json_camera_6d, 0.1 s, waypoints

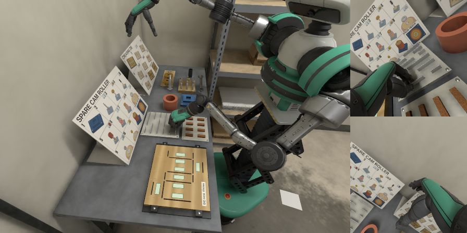R -148 -373 725, 0 74 67, -100 0 1, 96, tips 15 -12 123, 21 106 124, 4 106 125, -13 107 122, -28 104 102. L 5 50 864, -12 74 67, 99 14 2, 0, tips 15 -40 123, 24 -53 125, 6 -53 125, -10 -40 61, -21 -40 55. Base. Camera 657, 3 -73 -68
{"right": {"position": [-0.148, -0.373, 0.725], "rotation": [-0.006, 0.672, -0.741, -1.000, -0.003, 0.006], "gripper": 0.096, "thumb": [0.015, -0.012, 0.123], "index": [0.021, 0.106, 0.124], "middle": [0.004, 0.106, 0.125], "ring": [-0.013, 0.107, 0.122], "little": [-0.028, 0.104, 0.102]}, "left": {"position": [0.005, 0.050, 0.864], "rotation": [0.078, -0.661, 0.746, 0.989, 0.143, 0.023], "gripper": 0.000, "thumb": [0.015, -0.040, 0.123], "index": [0.024, -0.053, 0.125], "middle": [0.006, -0.053, 0.125], "ring": [-0.010, -0.040, 0.061], "little": [-0.021, -0.040, 0.055]}, "base": [0.000, 0.000, 0.000]}

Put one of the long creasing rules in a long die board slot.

{"right": {"position": [-0.148, -0.373, 0.725], "rotation": [-0.008, 0.673, -0.740, -1.000, -0.007, 0.005], "gripper": 0.096, "thumb": [0.015, -0.012, 0.123], "index": [0.021, 0.106, 0.124], "middle": [0.004, 0.106, 0.125], "ring": [-0.013, 0.107, 0.122], "little": [-0.028, 0.104, 0.102]}, "left": {"position": [0.005, 0.050, 0.863], "rotation": [0.083, -0.667, 0.740, 0.991, 0.136, 0.012], "gripper": 0.000, "thumb": [0.017, -0.054, 0.118], "index": [0.022, -0.046, 0.123], "middle": [0.006, -0.047, 0.122], "ring": [-0.010, -0.041, 0.057], "little": [-0.021, -0.041, 0.052]}, "base": [0.000, 0.000, 0.000]}
